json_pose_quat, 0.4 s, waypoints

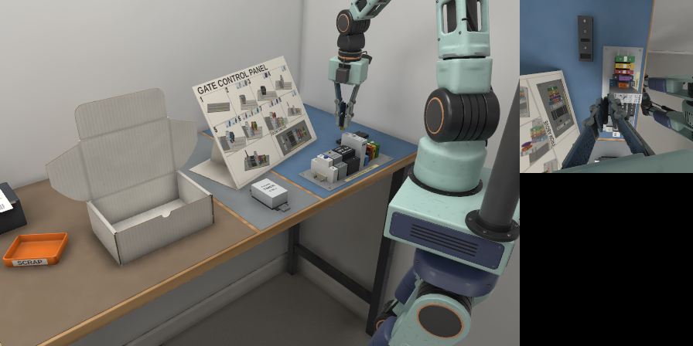R 365 -244 135, 0 -2 -100, -100 0 0, 12. Base. Camera -66 886 617, 47 -73 -49, -84 -54 0
{"arm": {"position": [0.365, -0.244, 0.135], "rotation": [0.004, 0.709, -0.706, 0.007], "gripper": 0.012}, "base": [0.000, 0.000, 0.000]}

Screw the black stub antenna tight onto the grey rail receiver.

{"arm": {"position": [0.362, -0.154, 0.129], "rotation": [-0.001, 0.854, -0.520, 0.001], "gripper": 0.008}}
